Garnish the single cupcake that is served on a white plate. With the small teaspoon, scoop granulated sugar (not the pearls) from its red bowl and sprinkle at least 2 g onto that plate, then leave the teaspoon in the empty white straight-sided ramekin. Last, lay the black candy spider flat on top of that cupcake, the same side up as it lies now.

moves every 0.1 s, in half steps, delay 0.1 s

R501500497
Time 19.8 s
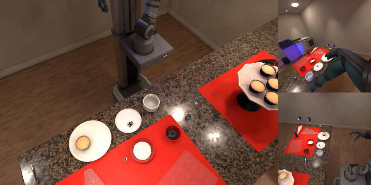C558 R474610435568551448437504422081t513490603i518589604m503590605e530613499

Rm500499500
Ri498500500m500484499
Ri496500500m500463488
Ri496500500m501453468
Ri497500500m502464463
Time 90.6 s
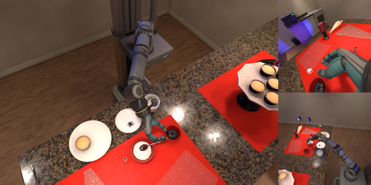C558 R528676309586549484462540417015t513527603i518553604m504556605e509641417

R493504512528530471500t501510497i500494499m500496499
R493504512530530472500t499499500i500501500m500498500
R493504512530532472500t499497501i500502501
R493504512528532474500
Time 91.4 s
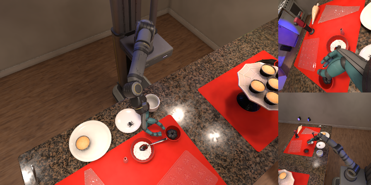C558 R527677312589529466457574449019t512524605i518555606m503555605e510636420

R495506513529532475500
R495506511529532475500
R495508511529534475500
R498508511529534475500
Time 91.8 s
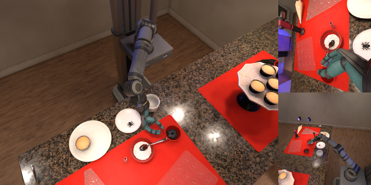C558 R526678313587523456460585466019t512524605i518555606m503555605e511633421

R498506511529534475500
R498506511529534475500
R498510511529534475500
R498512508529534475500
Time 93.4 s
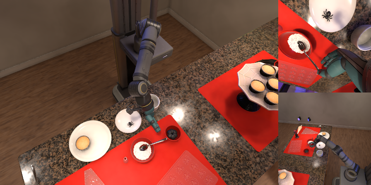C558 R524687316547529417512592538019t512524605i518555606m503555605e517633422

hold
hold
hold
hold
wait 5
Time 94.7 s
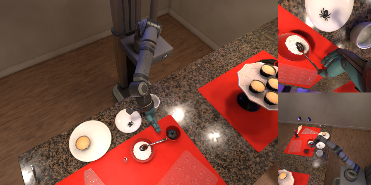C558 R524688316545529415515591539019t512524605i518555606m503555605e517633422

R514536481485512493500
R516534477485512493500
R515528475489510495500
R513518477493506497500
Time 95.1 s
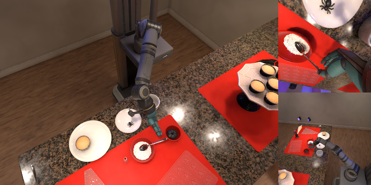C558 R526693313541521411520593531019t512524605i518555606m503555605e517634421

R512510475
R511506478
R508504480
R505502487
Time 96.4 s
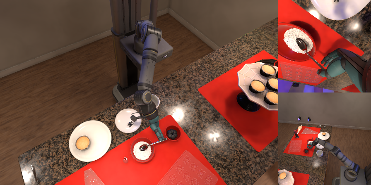C558 R529695308539519410521593529019t512524605i518555606m503555605e518639418

hold
hold
hold
hold
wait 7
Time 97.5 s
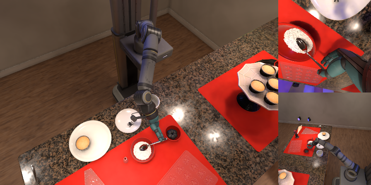C558 R529695308539519410521593529019t512524605i518555606m503555605e518639418

hold
Rt500504500i500495500m500497500
Rt500506500i500494500m500496500
Ri500494500m500496501
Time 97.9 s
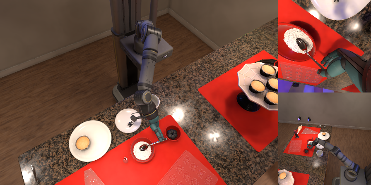C558 R529695308539519410521593529015t512525605i518553606m503554605e518639418

Rt500505500i500493500m500496501
Rt500505500i500493500m500495500
Rt500505500i500493499m500494499
Rt500505500m500494499
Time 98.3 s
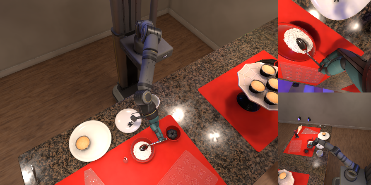C558 R529695308539519410521593529003t512532605i518546606m503548606e518639418

Rt500501500m500495500
Rt501506498i499495499m500499500
Rt502514494i499490496m500498498
Rt502521491i498486494m500496497
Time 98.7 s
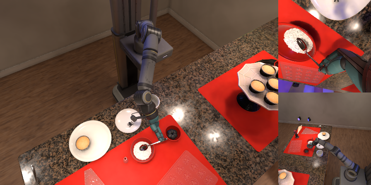C558 R529695308539519410521593529000t512532605i518544606m503544606e518639418

Rt502521490i498485493m500495496
Rt502520491m501494497
Ri495487494
hold
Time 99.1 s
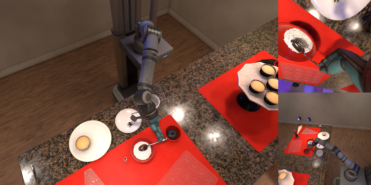C558 R529695308539519410521593529000t512534604i520542605m504546605e518639418

hold
R503494501499500496500
R507488503502498492500
R511476505504496481500
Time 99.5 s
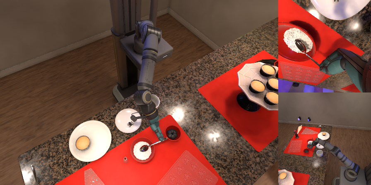C558 R529695308539519410522593529000t512534604i516543606m504545605e518639418

R513466508505494472500
R513458508508494466500
R511456509509492460500
R506458508511492459500
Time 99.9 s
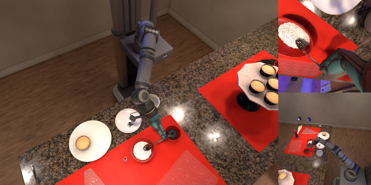C558 R531690309544515412535588532000t511534604i516543606m504545605e515639418

R498462508512492458500
R491466508512490458500
R487470506514490457500
R483474504513490459500t505519492i500485493
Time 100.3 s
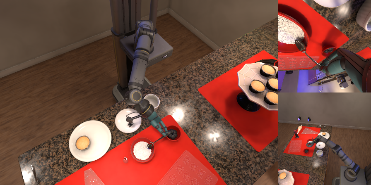C558 R531684310550511414550578539000t511534604i516543606m504545605e510641417

R483478504513490462500
R485482503510492469500
R488488503507494478500
hold
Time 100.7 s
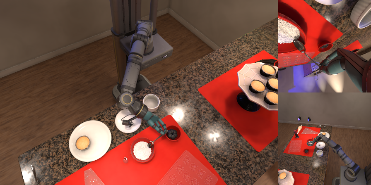C558 R529680311556505418563561547000t512534604i518543605m504545605e504648414

hold
R500498500501500497500
hold
hold
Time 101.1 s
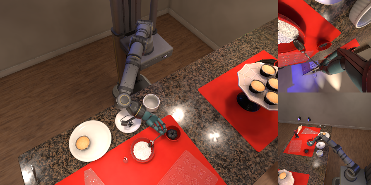C558 R528680311557504418565558549000t512534604i518543605m504545605e502650414

hold
R500510500498498504500
R500520500496498508500
R500532500495498513500
R500538500492498517500
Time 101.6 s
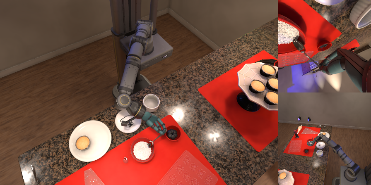C558 R528681311558504418564559548000t512534604i518542605m504545605e502651413

R498540501489500522500
R497538499486500526500
R493536497484500530500
R489532495483500531500
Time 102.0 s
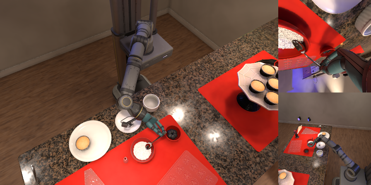C558 R528687311557506418557568545000t512534604i518542605m504545605e504649414

R487530492483500531500
R487528492483500531500e521490503
R483526490483500531500
R482524491484500530500
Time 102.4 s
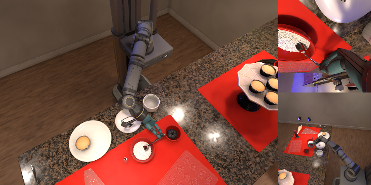C558 R526691310557507418546580539000t512534604i518542605m504545605e506647414

R480522489485500527500
R482518491486500526500
R484514491485502527500
R488510493486502529500
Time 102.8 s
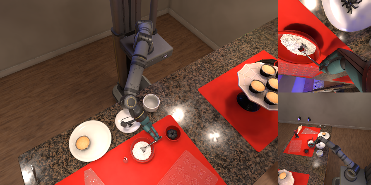C558 R523695309555509417533589532000t512534604i518543605m504545605e508647414

R492508496483502531500
R497504499482500534500
R503504501480500535500
R507502503480500538500t505520491i499487494m499493496
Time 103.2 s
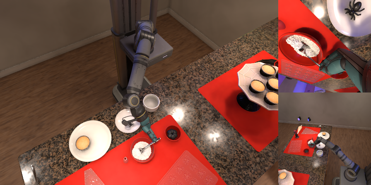C558 R522698308553511416516596523000t512534604i518543605m504545605e511643416

R509502506482500537500
R509498506482500534500
R512488507485500527500i502484493m501496498
R513478508487500521500
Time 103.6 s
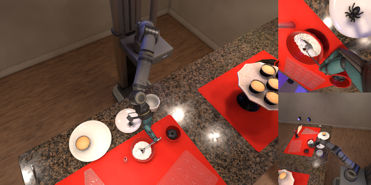C558 R523698308551512415497599512000t512534604i514543605m502543604e516638418

R515472507491500516500
R512472507493502512500t502519492i499484493
hold
hold
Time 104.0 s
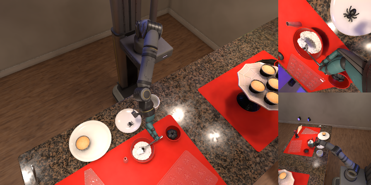C558 R525694309550512414487599507000t514534604i518544606m504543604e519634421

R500496500499500503500i497486494
hold
hold
Rt502520491i495490495m500494497
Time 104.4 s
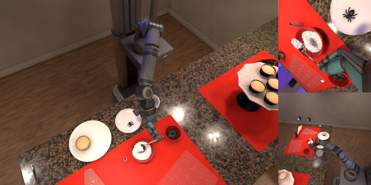C558 R525693310549513414485599506000t514534604i522542605m504545605e520633422

hold
hold
Ri497486494
hold
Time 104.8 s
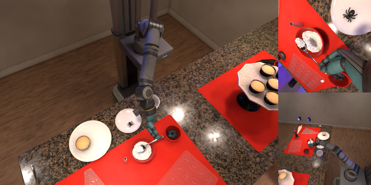C558 R525693310549513414485599506000t513535604i519544606m503544604e520633422

Rt502518492i498483493m501495498
Ri501481491m501497498
hold
Rt500519492i498484493
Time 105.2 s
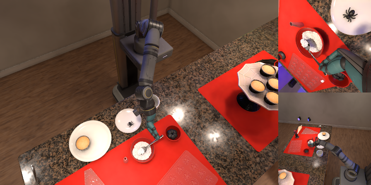C558 R525693310549513414485599506000t514535604i518544606m504543604e520633422

hold
hold
hold
hold
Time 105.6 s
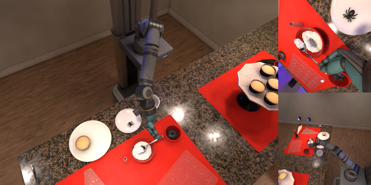C558 R525693310549513414485599506000t513535604i519543606m504545604e520633422

hold
hold
hold
R494494502499502503500
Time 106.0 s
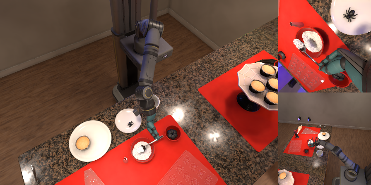C558 R525693310549513414485599506000t513534604i519543606m504545604e520633422

R488486503499504506500
R476476507498510511500
R462468509499514516500
R447470507500522517500
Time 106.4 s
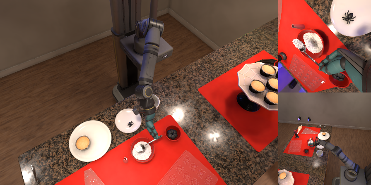C558 R523692310547513413482598506000t513534604i519543606m504545604e520632423

R433476505500530514500
R421488498501538509500
R413498497502542503500
R408504493503544501500
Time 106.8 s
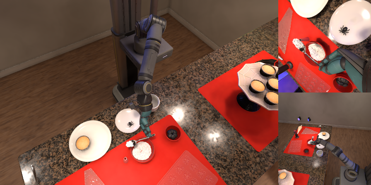C558 R513688311533517407476597509000t513534604i519543606m504545604e523630425

R404508491502546499500
R407508491501544494500
R411510493502542489500
R424510499501534477500
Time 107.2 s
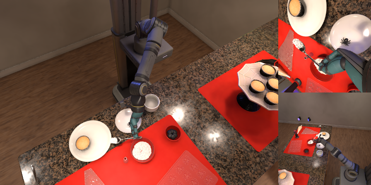C558 R498689309511518402479597515000t513534604i519543606m504545604e524634423

R440512505503524466500
R460510508501514456500
R470510513501506451500
R479506515499502450500
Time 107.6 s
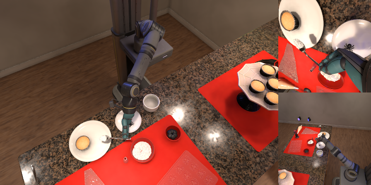C558 R487691310498519402497598519000t513534604i519543606m504545604e520636421

R479502515498500448500
R475490517498500448500
R471478518498500448500
R468466517498500448500
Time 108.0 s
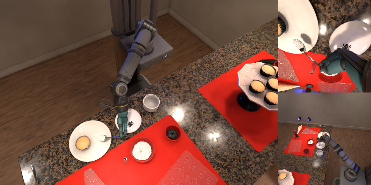C558 R483692312502518402525595518000t513534604i519543606m504545604e511635421

R465462519498498448500
R462462519498498448500
R459462518498498448500
R455464519498500448500
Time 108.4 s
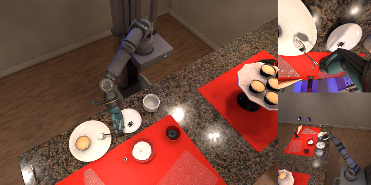C558 R478687315507516402550585518000t513534604i519543606m504545604e502635422

R453466520498500448500
R450470519498500448500
R450472519498498448500
R451476517499498452500
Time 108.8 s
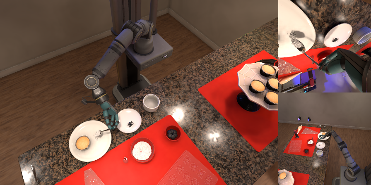C558 R471681318511513401572567517000t513534604i519543606m504545604e493638422

R454480517498500458500
R465486512497500468500
R475492510499500477500
R486496505
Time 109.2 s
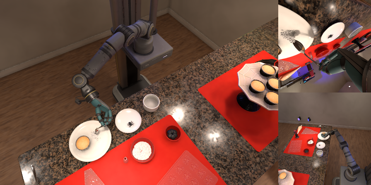C558 R464678320514509401586548517000t513534604i519543606m504545604e484644423

hold
hold
R500498500499500498500
hold
